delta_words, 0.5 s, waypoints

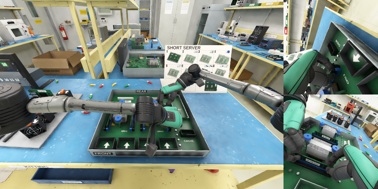R 115 386 394, -18 94 -28, -98 -16 7, 0, tips 15 40 123, 23 54 125, 9 54 124, -9 41 58, -21 39 52. L 114 391 287, 1 87 49, -100 0 1, 0, tips 13 -39 124, 22 -52 125, 9 -53 125, -9 -41 58, -21 -41 52. Base. Camera 431, 0 61 79, 100 0 0

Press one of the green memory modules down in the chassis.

R down 1 tipaway 0 open 1t504527487i497485494m496486493r499501499l500501500 L left 1 down 1 away 1 tipnear 1t506471486i498514494m496514493r499500499l500499498 B500501500
